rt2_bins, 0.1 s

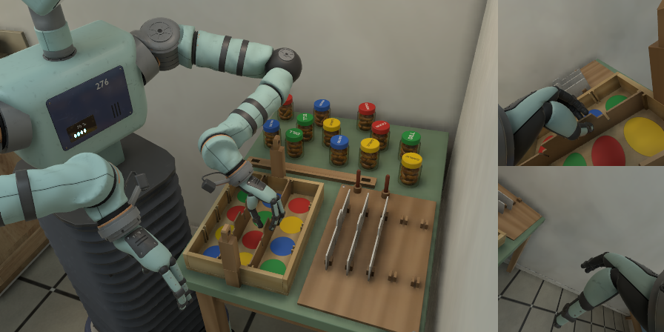R 508 -170 1038, -1 0 -100, 100 0 -1, 81, tips 13 -10 103, 18 89 104, 3 90 105. L 457 130 893, 17 -17 -97, -90 -44 -7, 14, tips 13 -26 104, 18 -53 105, 4 -52 105. Base. Camera 949 -384 1624, -56 55 -62, 75 66 -9

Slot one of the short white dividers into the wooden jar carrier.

0 128 128 128 128 128 128 0 128 128 128 128 128 128 128 128 128 133 133 138 131 129 127 210 128 128 128 128 128 128 128 128 128 128 128 128
